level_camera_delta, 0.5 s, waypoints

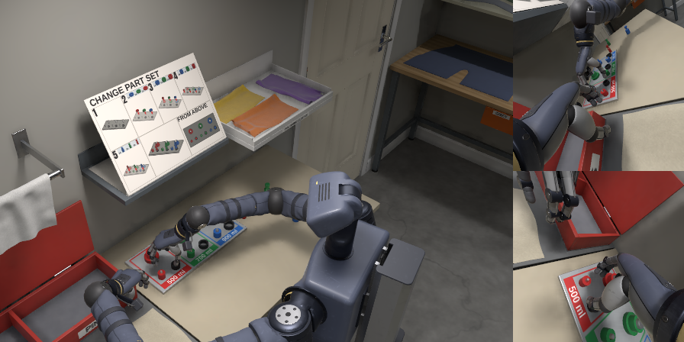R -243 1353 1223, -2 100 -1, -100 -2 4, 50, tips 15 14 125, 24 79 126, 7 79 126, -10 41 65, -22 39 60. L -303 1315 1056, 9 97 24, -33 26 -91, 50, tips 15 -14 124, 23 -79 125, 6 -80 125, -10 -40 66, -21 -39 59. Base. Camera 1431, 3 62 79, 100 -4 0

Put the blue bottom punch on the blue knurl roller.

R656485604500495499501t500500500i500500500m500499500r500500500l500500500 L501499501500500500501t500500500i500500500r500500499l500500500 B500500500
